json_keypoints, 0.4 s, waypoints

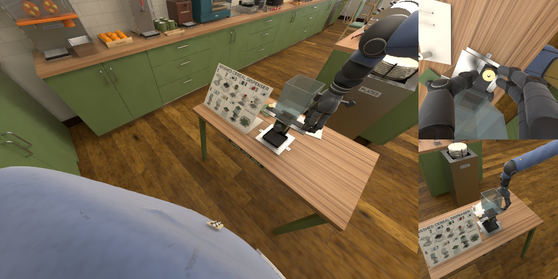R 771 -55 211, -1 6 -100, -97 -23 -1, 37, tips 0 -31 177, 15 29 178, -15 28 178. Base. Camera 119 41 685, 50 37 -78, 59 -81 -1
{"arm": {"points": [771.5, -62.7, 330.5, 798.6, -49.1, 210.9, 743.2, -61.9, 210.4], "thumb": [0.0, -31.2, 176.9], "index": [15.2, 28.6, 178.0], "middle": [-15.2, 27.8, 178.1]}, "base": [0.0, 0.0, 0.000]}

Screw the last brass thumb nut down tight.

{"arm": {"points": [772.1, -63.0, 331.1, 796.0, -50.0, 211.6, 746.7, -61.4, 211.2], "thumb": [0.0, -25.2, 176.9], "index": [15.2, 24.6, 178.0], "middle": [-15.2, 23.8, 178.1]}}
